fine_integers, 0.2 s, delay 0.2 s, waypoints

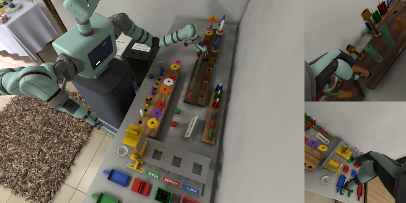R 429 -365 392, -2 5 -100, 100 -2 -2, 81, tips 13 -10 103, 18 89 104, 3 90 105. L 574 452 90, 3 0 -100, -100 -2 -3, 13, tips 12 -26 104, 17 -52 105, 3 -50 105. Base. Camera 793 -448 898, -34 43 -84, 85 53 -7
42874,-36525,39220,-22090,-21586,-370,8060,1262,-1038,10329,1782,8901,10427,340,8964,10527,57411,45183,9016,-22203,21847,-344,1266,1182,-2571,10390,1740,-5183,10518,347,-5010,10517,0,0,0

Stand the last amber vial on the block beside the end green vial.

42897,-36556,39197,-22068,-21552,-343,8060,1258,-1031,10331,1784,8896,10429,337,8960,10529,57425,45126,6837,-22205,21853,-350,0,1274,-3773,9996,1694,-4275,10221,368,-4657,10377,56,-50,-3
